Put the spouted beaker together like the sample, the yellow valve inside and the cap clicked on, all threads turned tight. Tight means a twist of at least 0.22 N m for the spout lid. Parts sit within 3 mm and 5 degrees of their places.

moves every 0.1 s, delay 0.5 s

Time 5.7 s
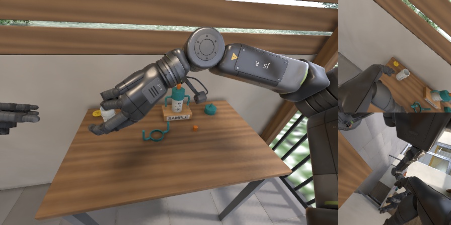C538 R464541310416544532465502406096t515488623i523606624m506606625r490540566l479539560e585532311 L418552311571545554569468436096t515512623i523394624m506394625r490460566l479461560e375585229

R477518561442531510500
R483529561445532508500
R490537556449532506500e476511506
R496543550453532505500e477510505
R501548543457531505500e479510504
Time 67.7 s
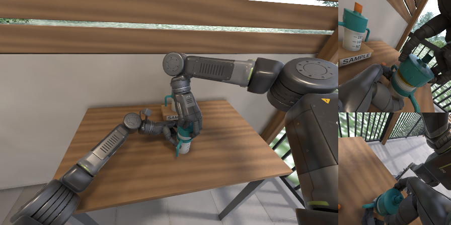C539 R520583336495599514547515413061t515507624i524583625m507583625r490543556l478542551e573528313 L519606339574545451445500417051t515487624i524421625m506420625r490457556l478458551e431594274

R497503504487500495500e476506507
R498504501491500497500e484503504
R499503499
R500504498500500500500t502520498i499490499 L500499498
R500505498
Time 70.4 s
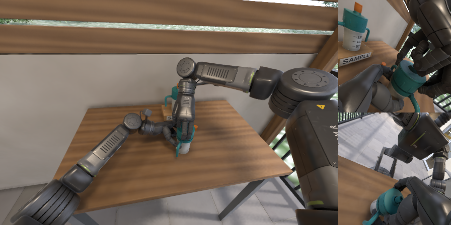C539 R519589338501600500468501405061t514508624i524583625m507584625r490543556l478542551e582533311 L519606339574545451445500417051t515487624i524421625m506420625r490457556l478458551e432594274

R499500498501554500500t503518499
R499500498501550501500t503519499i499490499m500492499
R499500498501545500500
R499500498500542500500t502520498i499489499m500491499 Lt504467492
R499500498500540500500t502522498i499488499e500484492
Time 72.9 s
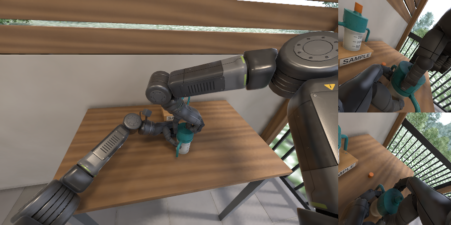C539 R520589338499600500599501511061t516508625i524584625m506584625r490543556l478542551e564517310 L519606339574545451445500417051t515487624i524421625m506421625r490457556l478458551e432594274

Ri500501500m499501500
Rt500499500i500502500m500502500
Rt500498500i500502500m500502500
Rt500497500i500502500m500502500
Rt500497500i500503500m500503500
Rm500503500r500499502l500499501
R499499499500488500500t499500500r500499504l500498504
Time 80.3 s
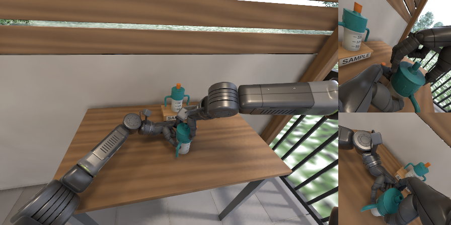C539 R519589338500600499473501596060t515509625i524584625m506584625r490542556l478542551e600524298 L518606339574545451445500417051t515487624i524421625m506421626r490457556l478458551e431594274

R499498499500527499500e472494507
R499498499500525499500e475491504
R499498499500525499500
R499498498500525500500
R499498499500525500500e483500504
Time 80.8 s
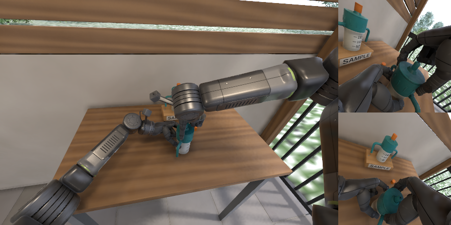C539 R520589338499600499556501583060t516509625i524584625m506584625r490542556l478542551e579517307 L519606339574545451445500417051t515487624i524421625m506421626r490457556l478458551e432594274

R500498499500525500500t509533494r500501499 Lt505467492m499517495
R499498499500518500500t513533494m498483497
R499499499500495500500t516533494i496483498 L499499499500500500500
hold
hold
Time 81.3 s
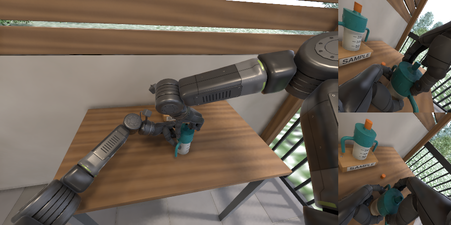C538 R519590338499600500585500553060t510510624i525584625m507585625r490542556l478542551e570516309 L519606339574545450444500417051t514487624i524421626m507420626r490457556l478458551e432594275

hold
R499499499 L500499498
R499500499500503500500t505533493m500486497
R499501500500509500500
R498502501500514500500
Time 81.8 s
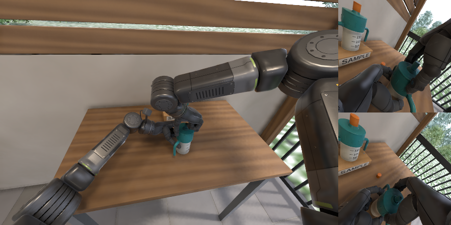C539 R519590338500600500588500547060t517509625i524584625m506583625r490543556l478542551e569516309 L518606339573545449443499418051t514486624i524420626m506420626r490457556l478458551e432593275

R497502500500515500500
R497502498500513500500
R499502496500509500500
R501503496500507500500 Lt507467492
R502503497500505500500
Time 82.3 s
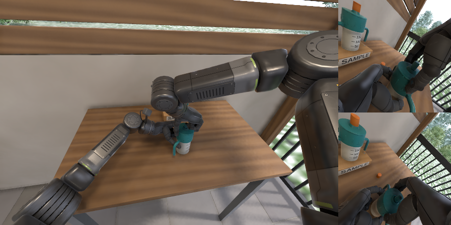C538 R519590338500600500591500542060t515509624i524584625m506583625r490543556l478542551e567516310 L518606339573545449443499418051t514486624i524420626m506420626r490457556l478458551e432594275

R503502499500505500500
R503503501
R502503502
R500503502t510534494
R498503501
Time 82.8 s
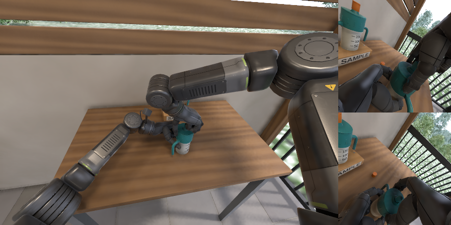C538 R519590338500600500596500528060t513509624i524584625m506584625r490543556l478542551e565517311 L519606338573545448443499418051t513486624i524421626m506420626r490457556l478458551e433594275

R499503499
R500503498t512534494
hold
hold
R500503499
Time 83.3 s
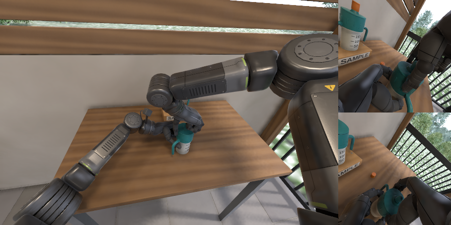C538 R519590338500600500597500526060t513509624i524583625m506584625r490543556l478542551e565517311 L519606339573545449443499418050t514486624i524421626m506420626r490457556l478458551e433593275

R500503500500503500500 Lt508467492m499518495
R499503501500506500500
R499503500500508500500
R498503499500508500500t512535494
R499503497500506500500
R500503496500505500500
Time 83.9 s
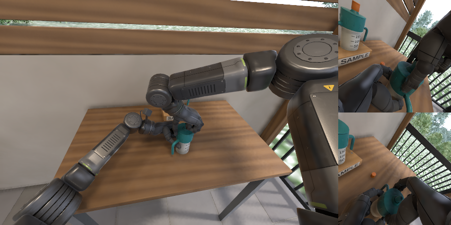C538 R519590338500600501597500526060t513509624i524583625m506584625r490543556l478542551e565517311 L519606339573545448443499418050t514486624i524421626m506420626r490457556l478458551e433594275

R502503496
R503502498499504500500t513534494i497482498m499485498
R503503500
R503503501
R501503502
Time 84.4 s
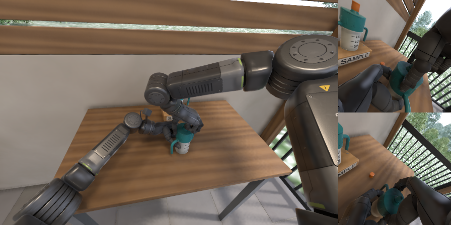C538 R519590338500600501598500518060t514509624i524584625m506584625r490543556l478542551e564518311 L519606338573545448442499418050t514486624i524421626m506420626r490457556l478458551e433594275

R499503502
R499503500
R500503498
R501503497
hold
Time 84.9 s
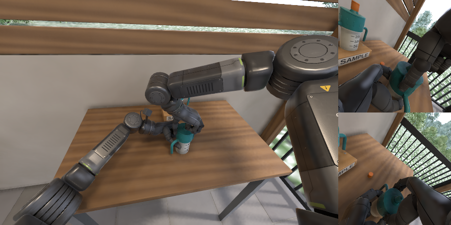C538 R519590338499600500599500516060t515508624i524583625m506583625r490543556l478542551e564518311 L519606338573545448442499418050t514486624i524421626m506420626r490457556l478458551e433593275

hold
R501503499500502500500 Lt509467492
R500503500500504500500
R500503501500507500500
R499503500500508500500
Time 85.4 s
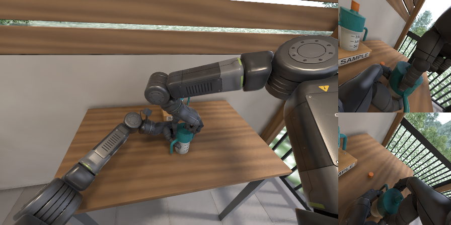C538 R519590338500600500599500516060t515508624i524583625m506583625r490543556l478542551e564518311 L519606338573545448442499418050t514486624i524421626m506420626r490457556l478458551e433593275

R498503498500508500500
R499503497500507500500
R500503496
R502503496500504500500
R503503497499504500500
R503503499
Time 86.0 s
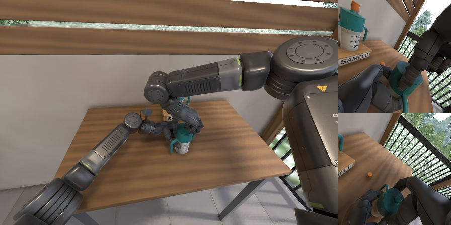C538 R519590338500600501600500510060t514508624i524583625m506583625r490543556l478542551e563518312 L519606338573545448442499418050t514486624i524421626m506420626r490457556l478458551e433593275

R503503501
R501503502
R500503502
R499504500t513535493
R501504497t507535493m500489498 Lt505470492i498516497m500519494
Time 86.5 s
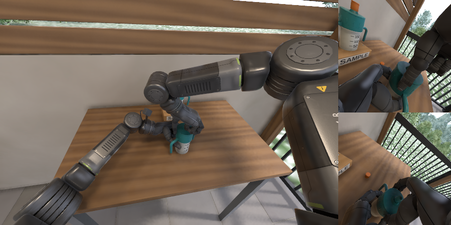C538 R519590338499600501600501506060t515508624i525583625m506583625r490543556l478542551e564519312 L519606338573545448442500419050t514486624i524421626m506420626r490457556l478458551e433593275

R501503497500502499500
R502503498t504535494
hold
hold
R501503499500502499500t503535494 Lt504470492
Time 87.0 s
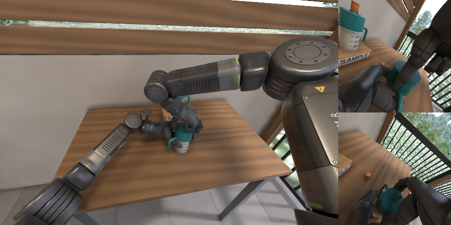C538 R519590338499600500600501505060t521508624i524583625m505581625r490543556l478542551e563519312 L519606338573545448442500418048t518484624i524422625m506420626r490457556l478458551e433594275

R501503500500505499500
R500503500500507499500
R500503499499508499500t503535494 Lt503470492
R500504497499506499500
R501503496499505499500
R502503495
R504503496500503500500
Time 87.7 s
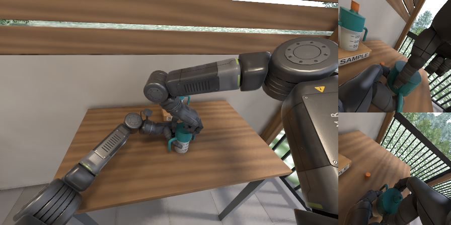C538 R519590338499600501600501502060t518508625i524583625m505582625r490543556l478542551e562519312 L519606338573545449443500418048t517484624i524422625m506420626r490457556l478458551e433594275

R505503497500503500500
R504503500
R502503501
R500504501 Lt503470493
hold
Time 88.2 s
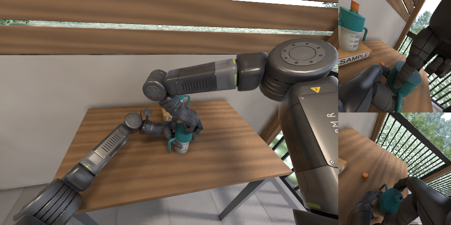C538 R519590338499600501600501496060t516508624i524583625m506582626r490543556l478542551e562519312 L519606338573545448442500418048t516484624i524422625m506420626r490457556l478458551e433594275

R501503498
R502503497
hold
R501503497
hold
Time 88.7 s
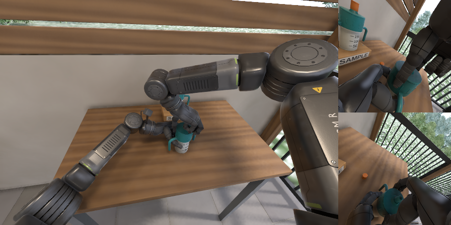C538 R519590339499600501600502494060t514508624i524583625m505582626r490543556l478542551e562520312 L519606338573545448443499418048t516484624i524422625m506420626r490457556l478458551e433594275

Lt502470493
hold
R501503499499503499500
R501503500499506499500
R500503499499508499500
R500503497500508499500
R500503496500506499500t510535494
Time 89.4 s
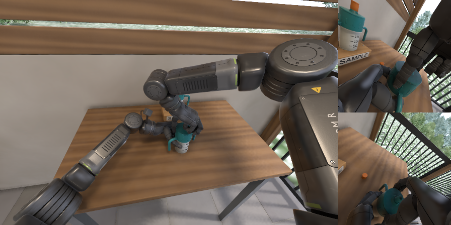C538 R519590338499600501600501494060t515508624i524583625m506582626r490543556l478542551e562520312 L519606338573545448442499418048t516484624i523422625m506420626r490457556l478458551e433594275

R501503495
R503504495499504500500
R504504496
R504503499
R503503501t512535493m500487497
